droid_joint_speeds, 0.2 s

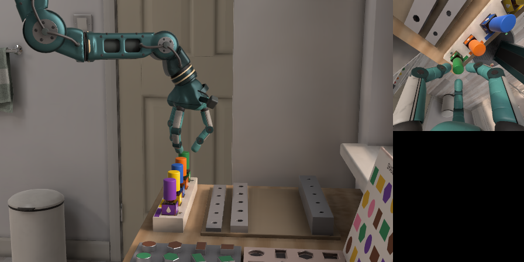R joints 14 10 80 -5 -56 -170, 474 -102 117, -8 4 -100, -92 37 9, 35, tips 0 -26 152, 22 13 152, -22 13 153. Torso joints 844. Base. Camera -171 -1321 422, 48 86 -19, 87 -49 0

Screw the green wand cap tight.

[-0.02, 0.01, -0.20, -0.04, 0.21, 0.02, 0.77, 0.000, 0.000, 0.000, 0.000, 0.000, 0.000, 0.000, 0.000, 0.000, 0.000, 0.000, 0.000, 0.00]
